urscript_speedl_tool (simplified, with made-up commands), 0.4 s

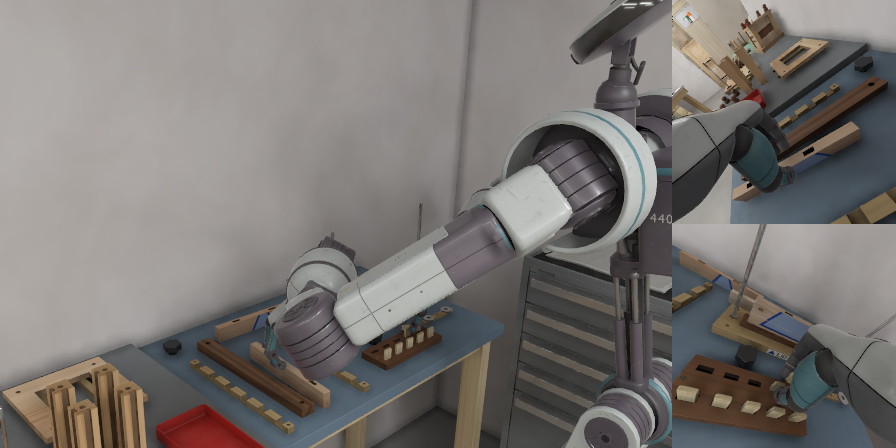R 212 839 1626, -7 100 7, -52 -10 85, 8, tips 21 38 153, 23 78 155, 9 54 93. L -91 828 1423, 0 100 0, 75 0 66, 31, tips 21 -32 153, 29 -84 154, 6 -84 154. Base. Camera 894, 1 33 94, 100 -3 0

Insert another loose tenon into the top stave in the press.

right: speedl(in_tool([0.000, -0.002, 0.024, 0.00, 0.00, 0.00]), a=5)
right: rq_move(238)
right: set_thumb([0.000, 0.000, 0.000])
right: set_index([0.000, 0.000, 0.000])
right: set_middle([0.000, 0.000, 0.000])
left: speedl(in_tool([0.000, 0.000, 0.000, 0.00, 0.00, 0.00]), a=5)
left: rq_move(189)
left: set_thumb([0.000, 0.000, 0.000])
left: set_index([0.000, 0.000, 0.000])
left: set_middle([0.000, 0.000, 0.000])
set_base([0.000, 0.000, 0.000])
